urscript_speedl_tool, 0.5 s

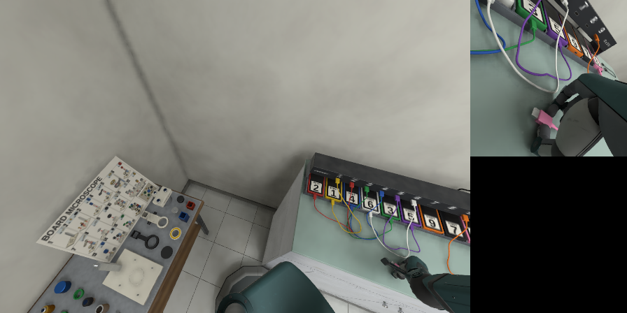R 617 788 31, 6 99 -9, 86 -1 52, 7, tips 19 30 106, 19 60 107, 6 44 64. Base. Head 60 55. Camera 784, 0 82 57, 100 0 0

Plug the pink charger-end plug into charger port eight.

speedl(in_tool([0.007, 0.002, 0.001, -0.11, 0.71, 0.98]), a=5)
rq_move(232)
set_thumb([0.000, 0.000, 0.000])
set_index([0.000, 0.000, 0.000])
set_middle([0.000, 0.000, 0.000])
set_base([0.000, 0.000, 0.000])
set_head([0.00, 0.00])
